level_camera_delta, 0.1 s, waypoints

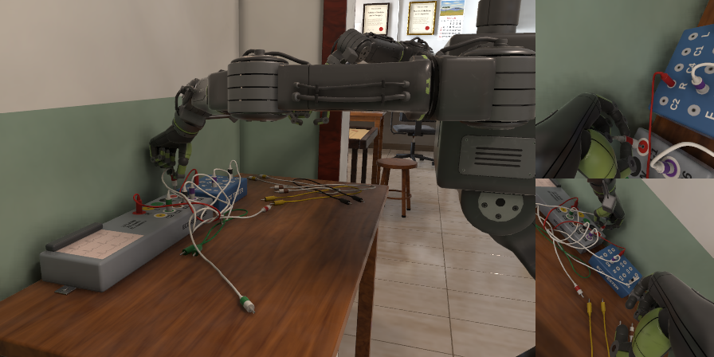R 101 133 1119, 0 100 -1, -100 0 7, 13, tips 17 27 106, 17 67 108, 7 43 74, -10 40 66, -22 39 59. L -218 243 1006, -15 99 -6, 64 5 -77, 1, tips 17 -33 107, 21 -55 110, 7 -45 62, -10 -43 55, -22 -42 50. Base. Camera 333, 0 23 97, 100 -1 0

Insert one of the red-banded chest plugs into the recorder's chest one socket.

R500501499499500499501t500499500i500500500m500500498r500500500l501500500 L500500500501500500499t502489494i499512492m500500501r500500500l501500500 B500500500
